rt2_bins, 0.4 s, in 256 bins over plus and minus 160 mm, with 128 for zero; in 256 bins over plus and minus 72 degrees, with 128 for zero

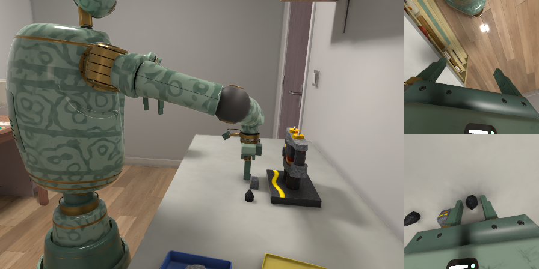R 520 -275 20, 0 0 -100, 69 72 0, 41. L 382 220 183, 0 0 -100, -15 99 0, 110. Base. Camera -146 -972 422, 54 80 -26, 83 -55 2

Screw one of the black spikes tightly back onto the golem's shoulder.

0 128 128 128 128 127 128 208 128 128 128 128 128 128 0 128 128 128
